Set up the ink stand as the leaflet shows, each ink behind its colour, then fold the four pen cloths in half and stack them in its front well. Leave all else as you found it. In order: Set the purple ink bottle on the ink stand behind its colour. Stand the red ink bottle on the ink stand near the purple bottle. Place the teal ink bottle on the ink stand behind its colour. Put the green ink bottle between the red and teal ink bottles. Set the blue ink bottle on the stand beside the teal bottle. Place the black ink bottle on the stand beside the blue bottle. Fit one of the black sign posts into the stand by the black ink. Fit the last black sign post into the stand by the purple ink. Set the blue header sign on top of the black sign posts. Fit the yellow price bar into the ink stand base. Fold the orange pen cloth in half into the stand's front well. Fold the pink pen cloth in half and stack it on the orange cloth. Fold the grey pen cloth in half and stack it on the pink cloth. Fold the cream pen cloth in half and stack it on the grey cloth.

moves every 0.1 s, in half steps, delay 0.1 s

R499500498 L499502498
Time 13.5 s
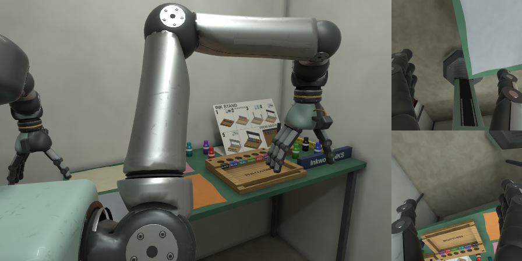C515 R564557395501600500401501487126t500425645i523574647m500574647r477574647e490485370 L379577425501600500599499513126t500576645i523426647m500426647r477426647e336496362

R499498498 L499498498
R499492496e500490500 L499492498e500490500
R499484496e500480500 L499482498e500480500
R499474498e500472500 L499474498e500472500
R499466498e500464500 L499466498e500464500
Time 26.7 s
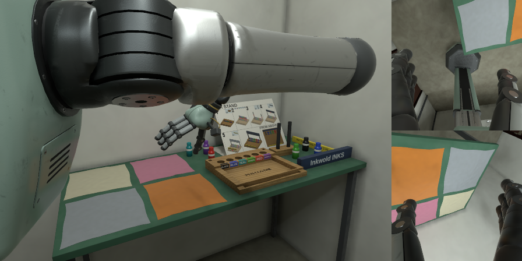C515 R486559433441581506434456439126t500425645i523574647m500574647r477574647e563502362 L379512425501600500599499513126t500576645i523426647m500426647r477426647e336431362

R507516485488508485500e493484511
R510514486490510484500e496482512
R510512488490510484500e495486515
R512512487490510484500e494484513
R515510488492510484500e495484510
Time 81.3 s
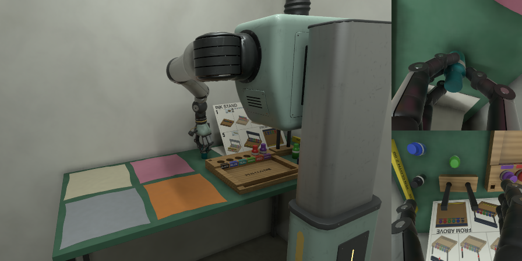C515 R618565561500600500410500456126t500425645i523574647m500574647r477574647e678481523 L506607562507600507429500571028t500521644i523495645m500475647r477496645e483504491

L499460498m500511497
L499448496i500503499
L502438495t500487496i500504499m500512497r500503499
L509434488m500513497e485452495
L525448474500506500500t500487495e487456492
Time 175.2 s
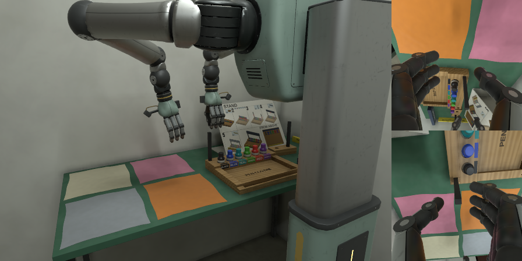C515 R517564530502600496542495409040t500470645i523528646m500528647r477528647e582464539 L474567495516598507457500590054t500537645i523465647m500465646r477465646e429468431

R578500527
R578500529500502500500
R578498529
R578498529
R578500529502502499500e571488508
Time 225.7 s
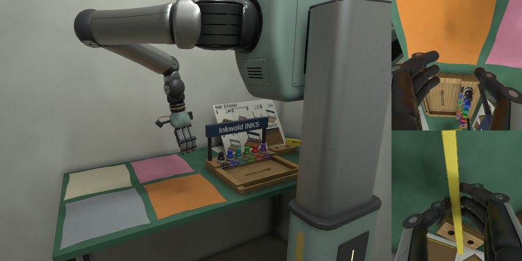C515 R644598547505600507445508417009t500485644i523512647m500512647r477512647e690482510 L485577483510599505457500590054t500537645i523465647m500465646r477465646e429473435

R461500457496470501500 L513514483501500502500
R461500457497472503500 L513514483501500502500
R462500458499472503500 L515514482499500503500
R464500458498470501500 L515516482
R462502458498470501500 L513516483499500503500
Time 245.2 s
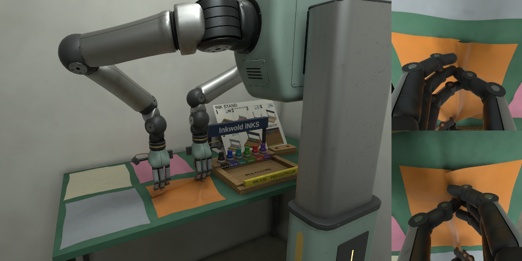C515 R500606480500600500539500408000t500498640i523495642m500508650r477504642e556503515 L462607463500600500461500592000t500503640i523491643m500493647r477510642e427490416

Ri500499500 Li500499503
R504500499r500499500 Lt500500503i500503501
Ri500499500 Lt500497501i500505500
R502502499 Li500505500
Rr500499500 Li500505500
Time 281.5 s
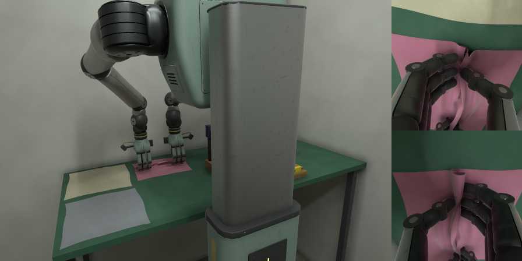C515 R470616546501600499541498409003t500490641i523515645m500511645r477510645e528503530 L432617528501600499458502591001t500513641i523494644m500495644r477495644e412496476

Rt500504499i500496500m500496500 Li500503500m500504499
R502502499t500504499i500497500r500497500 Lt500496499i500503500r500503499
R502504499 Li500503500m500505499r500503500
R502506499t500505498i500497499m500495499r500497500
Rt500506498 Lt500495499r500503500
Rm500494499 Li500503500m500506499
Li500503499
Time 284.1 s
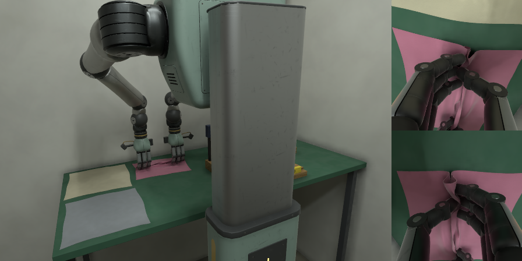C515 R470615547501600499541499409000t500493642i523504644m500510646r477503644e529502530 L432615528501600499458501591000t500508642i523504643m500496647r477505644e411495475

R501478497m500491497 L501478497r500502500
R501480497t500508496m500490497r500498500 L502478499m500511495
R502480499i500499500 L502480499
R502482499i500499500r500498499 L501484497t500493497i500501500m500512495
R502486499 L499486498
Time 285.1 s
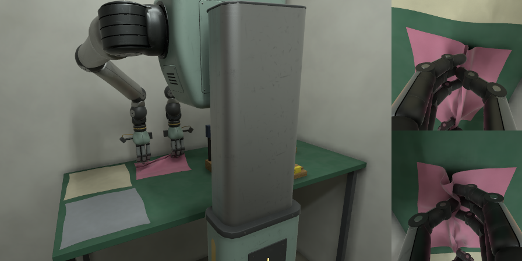C515 R470607547501600499541499409000t500494643i523502644m500510647r477500644e531498533 L432607528501600499458501591000t500506642i523504643m500495647r477504643e408490475

Rr500498500 L499504498t500507501i500487503m500496499r500487503
L501506497t500521503i500474504m500483500r500473504
L504506499t500527503i500470503m500478500r500470503
R502500499 L503508501i500477501m500480500
L503510501i500484500m500484500r500485500
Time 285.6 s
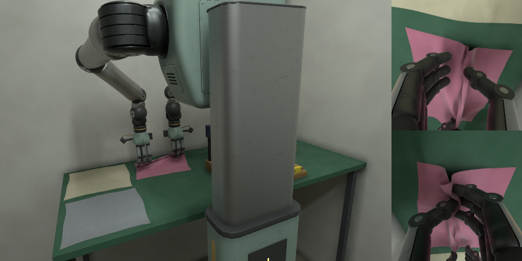C515 R470607547501600499542499409000t500494643i523501644m500510647r477499644e531498533 L432608528501600499458501591027t500524644i523479647m500479647r477479647e409490475

L502512499i500492499
L502510499t500503500m500496499
L503510501t500501500
L503512501
L502512499
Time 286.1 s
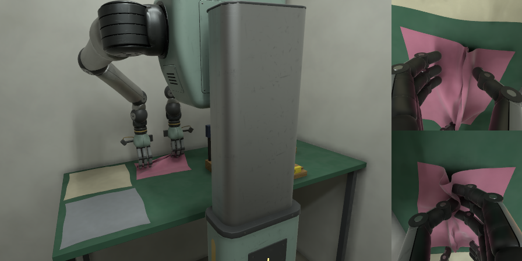C515 R470607547501600499542499409000t500494643i523501644m500510647r477499644e531498533 L432611529501600499458501591047t500534645i523468646m500469646r477468647e410492475

L504510499
L503506501
L502504499
L502504499
hold
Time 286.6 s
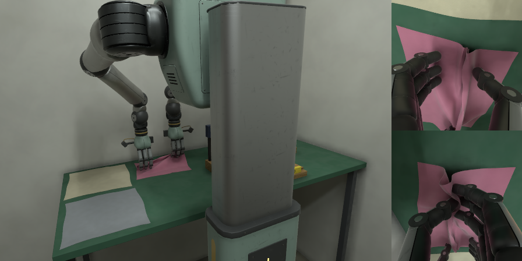C515 R470607547501600499542499409000t500494643i523501644m500510647r477499644e531498533 L433613529501600499458502591047t500534645i523468646m500469646r477468647e411494476

hold
hold
L499506498
L499512498
L501512497
L504510499
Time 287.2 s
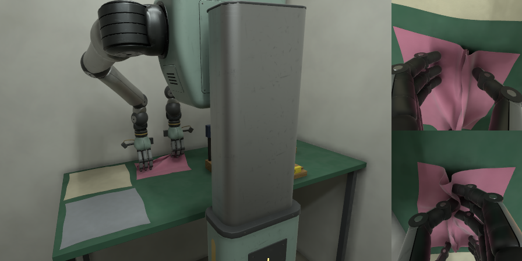C515 R470607547501600499541499409000t500494643i523501644m500510647r477499644e531498533 L432614529501600499458501591047t500534645i523468646m500469646r477468647e412495476

L502506499
L501506497
L501506497
L501506497
L501506497
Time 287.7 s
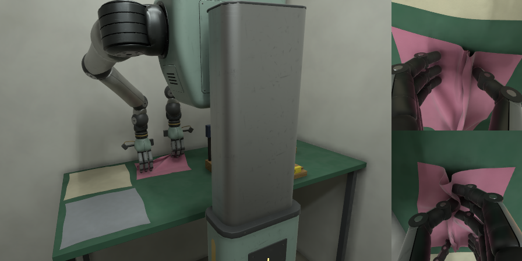C515 R470607547500600499542499409000t500494643i523501644m500510647r477499644e531498533 L432616529501600499458501591047t500534645i523468646m500469646r477468647e412496476

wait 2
Lt500498500i500502500m500502501r500503500
Lt500494500i500506500m500505501r500506500
L501506497498500501500t500491500i500509500m500509500r500510500
L501504497t500488500i500511500m500511500r500512500
Lt500494500i500511500m500512500r500512500
Lt500495499i500501500m500502500r500502499
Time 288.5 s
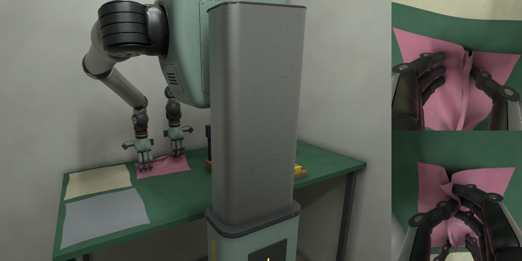C515 R470607547501600499542499409000t500494643i523501644m500510647r477499644e531498533 L432616530500600499458501591034t500529645i523477646m500477647r477476647e413496476

L502506495t500490498i500503499m500503499r500504499
Lt500485496i500504498m500504498r500505498
hold
Li500504499m500504499
Lt500494499i500503500m500503500r500503500
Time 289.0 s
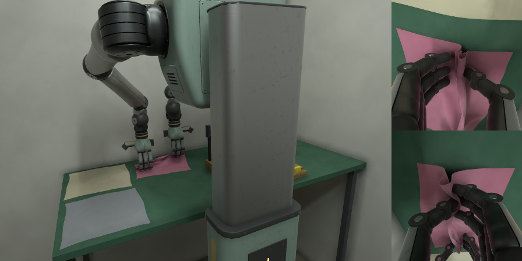C515 R470607547500600499542499409000t500494643i523501644m500510647r477499644e531498533 L433616529501600498458502591016t500517643i523483645m500483645r477483645e413497476

Lt500496499i500503500m500503500r500503500
Li500503500m500503500r500503500
Lt500497500i500503500m500504500r500504500
Lt500497500i500503500
Lt500498500
Lt500500501
Lt500502501i500500501
Li500499501m500501500r500501500
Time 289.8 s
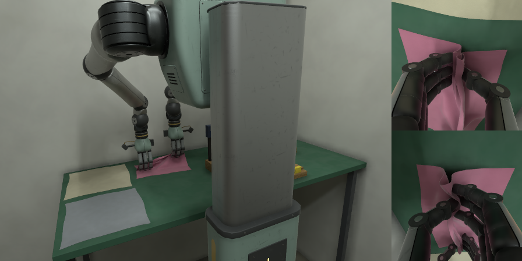C515 R470607547500600499542499409000t500494643i523501644m500510647r477499644e531498533 L433616529501600498458502591007t500512642i523489645m500487646r477487645e413497476

Lt500503501
hold
Lt500503502i500499501m500500501r500499501
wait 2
Lt500497499i500502499m500503499r500502499
Lt500492497i500505498m500506498r500505498
Lt500488495i500507497m500508497r500507497
Lr500506498
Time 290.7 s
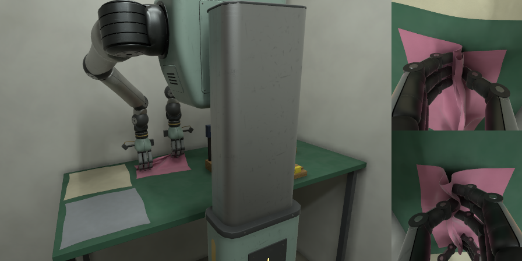C515 R470607547500600499542499409000t500494643i523501644m500510647r477499644e531498533 L433616529501600498458502591005t500511643i523490645m500488646r477489645e413497476

Li500504499m500506498r500505499
hold
L501502497t500494498i500502500
L501504497m500506499
Lr500501500
Lt500493497i500502500m500507499
Lm500507498r500502500
hold
L501504497t500492497
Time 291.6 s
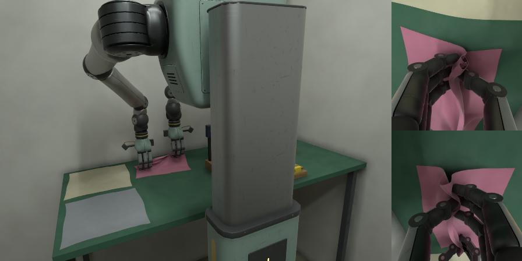C515 R470607547500600499541499409000t500494643i523501644m500510647r477499644e531498533 L433616529501600498458502591000t500507642i523496644m500490645r477496644e413497476

Li500502499m500508498
hold
L501504497r500501500
Lt500492496
Lt500491496
Li500502500r500501500
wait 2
Lm500509498r500501500
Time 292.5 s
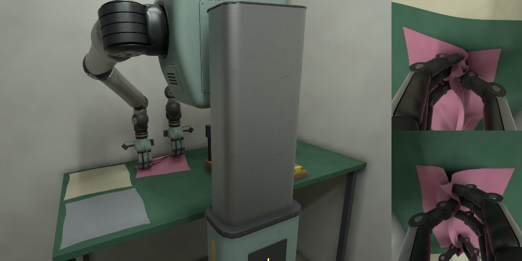C515 R470607547500600499542499409000t500494643i523501644m500510647r477499644e531498533 L432616529501600498458502591000t500507643i523498644m500490646r477497644e413497476

R501500497 L501502497
R501492497 L501496497m500510497
R502482499 L501486497t500490496r500501500
R502472499503500501500 L501470497502500499500i500502499r500502499
R501464497 L501458497
R502456493503498501500 L499452496502500499500m500511496
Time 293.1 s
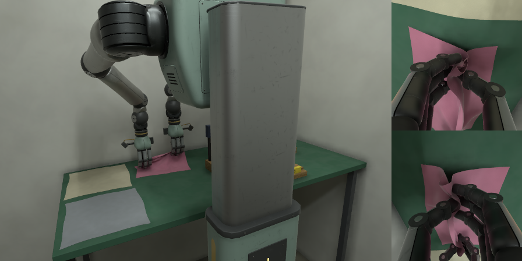C515 R470603547500600499542499409000t500494643i523501644m500510647r477499644e533495534 L432613529501600499458502591000t500506643i523498644m500490647r477498644e411494476

R500452489503498501500 L501446496503500501500t500490495i500501500
R502450489504500501500 L501444491503500501500r500501500
R503450484504500501500 L500446487503500501500
R502450482503500503500 L501446485505500502500m500512496
R505454479503500503500 L501446480505500502500i500501500r500501500
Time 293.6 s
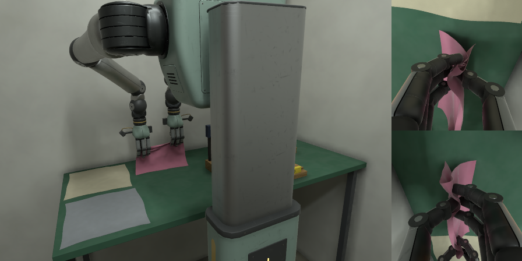C515 R470590544499600503542503409000t500494643i523501644m500510647r477499644e537487537 L432598528500600501458499591000t500506643i523500644m500489647r477499644e404484472

R510462469503500501500 L504450475503500501500
R514472461504500501500 L507454472503500503500
R516482456 L512466462505500502500e479472478
R518488451503500501500e510488505 L517480452e477478476
R520490450503500501500e508476504 L521488446503500501500e482486481
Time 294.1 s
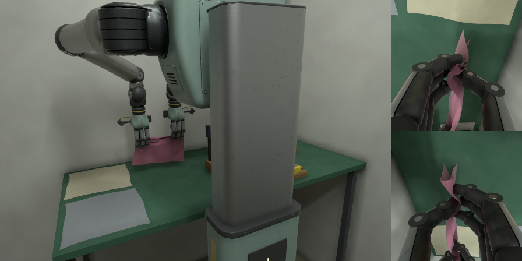C515 R472580536497600506542507410000t500494643i523501644m500510647r477499644e542482539 L434585521498600506458494591000t500506643i523501644m500489648r477499644e397475466

R522490450503500501500e503470503 L523488447503500501500
R522494450503500501500e503482503 L523490445503500501500
R521494452503500501500e505492502 L522492448503500501500
R523496451e503494501 L523494447503500501500e495498491
R527496452503500501500e500482500 L526494448503500501500e492500490
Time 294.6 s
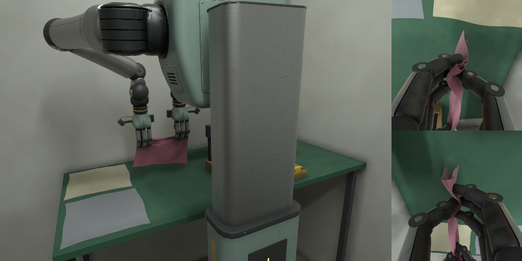C515 R478577522496599509542510410000t500494643i523501644m500510647r477499644e543477539 L439581507497600509458491590000t500506643i523501644m500489648r477499644e393472460

R530498453e495474498 L529496449503500501500e496500495
R531500455503500501500e497482499 L531500451503500501500
R532502454 L533502450503500501500
R533500456503500501500 L534502454503500501500
R531502457 L534502454503500501500r500501499
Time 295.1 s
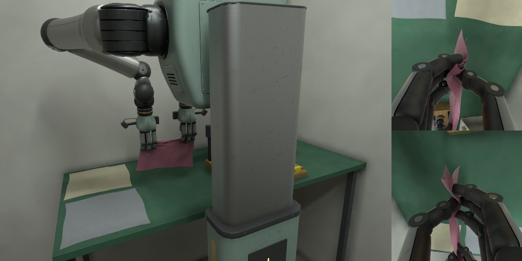C515 R485577510494599512542513410000t500494643i523501644m500510647r477499644e543474539 L447580493495599511458488590000t500506643i523501644m500489648r477499644e392473460

R529502458503500501500e483482493 L532500454503500501500
R527502463e475470490 L528500460
R521502469e485482495 L522502467r500501500
R516502479500500500500 L517502475501500502500
R512502485 L513502483
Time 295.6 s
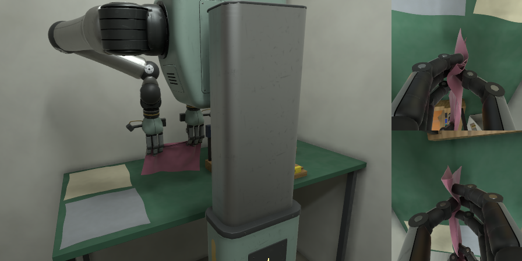C515 R493577500493599514542515410000t500494643i523501644m500510647r477499644e539471538 L455580482494599513458485590000t500506643i523501644m500489648r477500643e395474464

L506502494502500499500
L501502497t500490495
R501502497502500499500
hold
hold
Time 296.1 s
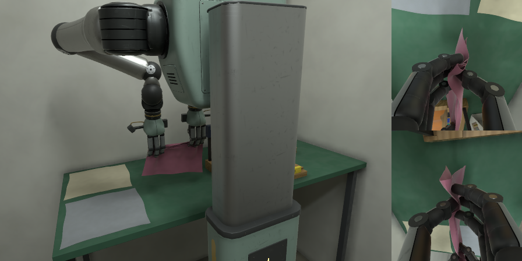C515 R494577498493599514542516410000t500494643i523501644m500510647r477499644e538471537 L456580480494599514458485590000t500506643i523501644m500489648r477500644e396475465

hold
hold
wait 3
B499497500
B496490500
B492479500
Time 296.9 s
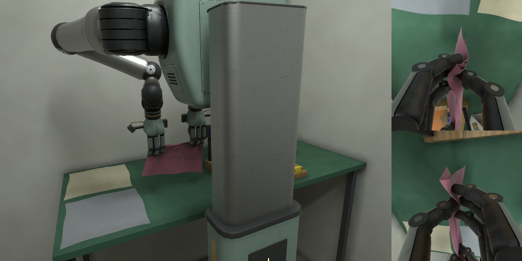C515 R494577498494599514542516411000t500494643i523501644m500510647r477499644e538471537 L456580480494599514458485590000t500506643i523501644m500489648r477500644e397475465

B488469500
R510500499 B485459500
B482451500
B479446500
B477442501
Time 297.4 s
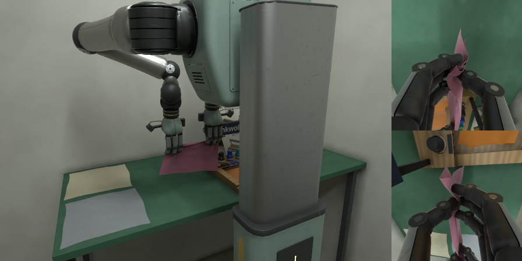C515 R514577499494599514542516411000t500494643i523501644m500510647r477499644e557471539 L476580482494599514458485590000t500506643i523501644m500489648r477500644e416475467

B477440501
B477440500
B478443500
B480447500
B482452500
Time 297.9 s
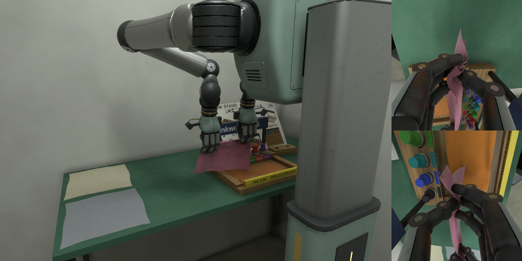C515 R549577502493599514542516411000t500494643i523501644m500510647r477499644e592471541 L511580484494599514458485590000t500506643i523501644m500489648r477500644e451475469

B485461500
B489469500
B493480500
L497502497 B496490500
hold
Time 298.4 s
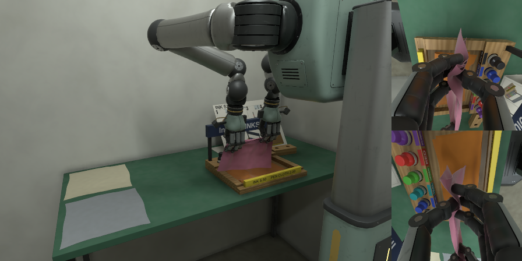C515 R571577504493599514542516411000t500494643i523501644m500510647r477499644e613471543 L533580486494599514458485590000t500506643i523501644m500489648r477500644e472475471

hold
hold
hold
hold
hold
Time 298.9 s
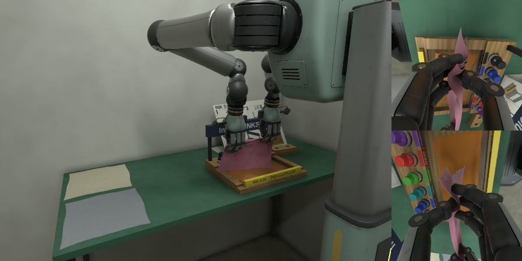C515 R570577504494599514542516411000t500494643i523501644m500510647r477499644e614471543 L533580486494599514458485590000t500506643i523501644m500489648r477500644e473475470

hold
hold
R501502504 L503502501
R505502507 L505502507
R507502512 L507502512
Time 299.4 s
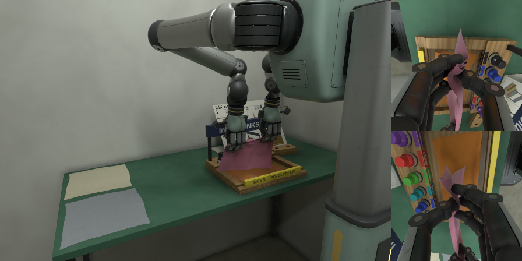C515 R571577504494599514542516411000t500494643i523501644m500510647r477499644e614471543 L533580486494599514458485590000t500506643i523501644m500489648r477500644e473475471

R507502519 L508502516
R509504524503500501500 L509504518503500501500
R509504526 L509504520
R509504526 L510504522
R509502526501500502500 L510504522501500502500
